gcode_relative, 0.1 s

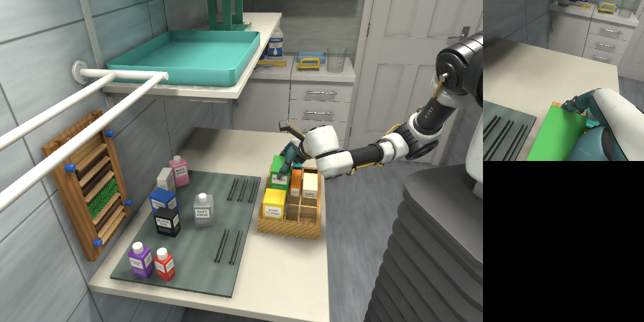R 284 -473 133, 43 -24 -87, -42 -91 4, 88, tips 15 -3 125, 24 101 126, 6 98 125, -10 43 56, -22 42 51. Base. Camera 571 344 696, -16 -83 -54, -98 20 -2

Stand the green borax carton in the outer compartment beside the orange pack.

G91 G1 X0.3 Y-0.9 Z-0.8 A0.0 B0.0 C0.0 S73.0
